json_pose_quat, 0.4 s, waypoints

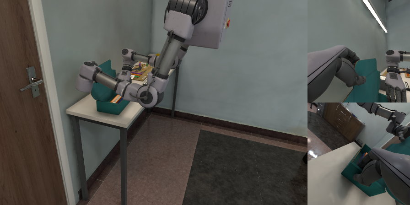R 456 -93 53, -4 17 -99, -26 95 17, 5, tips 15 34 124, 21 54 126, 5 54 125, -11 51 122, -29 51 110. L 529 89 232, 10 -87 -49, -68 30 -67, 36, tips 15 -21 125, 23 -72 125, 5 -72 126, -13 -73 122, -34 -73 109. Base. Camera -170 1006 624, 32 -83 -45, -92 -39 5
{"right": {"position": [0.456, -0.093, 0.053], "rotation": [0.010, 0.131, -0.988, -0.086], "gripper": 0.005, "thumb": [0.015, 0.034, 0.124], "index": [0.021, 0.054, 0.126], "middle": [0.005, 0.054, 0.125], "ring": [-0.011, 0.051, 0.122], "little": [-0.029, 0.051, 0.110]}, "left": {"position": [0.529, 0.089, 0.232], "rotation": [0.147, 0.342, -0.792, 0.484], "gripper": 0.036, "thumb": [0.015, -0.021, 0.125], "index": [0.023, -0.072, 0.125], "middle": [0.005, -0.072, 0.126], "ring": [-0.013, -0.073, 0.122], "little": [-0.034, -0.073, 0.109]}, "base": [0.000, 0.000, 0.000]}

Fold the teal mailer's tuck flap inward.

{"right": {"position": [0.457, -0.093, 0.053], "rotation": [0.010, 0.130, -0.988, -0.086], "gripper": 0.000, "thumb": [0.017, 0.054, 0.117], "index": [0.020, 0.043, 0.121], "middle": [0.005, 0.050, 0.123], "ring": [-0.011, 0.047, 0.121], "little": [-0.029, 0.050, 0.109]}, "left": {"position": [0.527, 0.089, 0.231], "rotation": [0.115, 0.324, -0.799, 0.493], "index": [0.023, -0.073, 0.125], "ring": [-0.013, -0.072, 0.122]}}
